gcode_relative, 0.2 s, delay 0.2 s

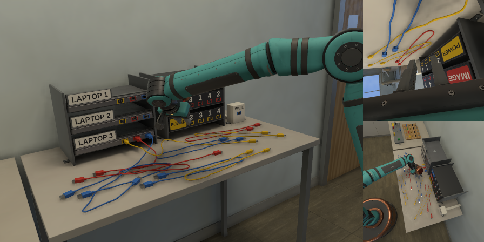R 722 344 118, 49 -56 -66, 76 65 1, 28. Camera -329 789 471, 88 -37 -30, -40 -92 -5

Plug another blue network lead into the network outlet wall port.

G91 G1 X0.9 Y-38.5 Z-17.2 A-0.3 B-0.1 C-11.7 S27.8
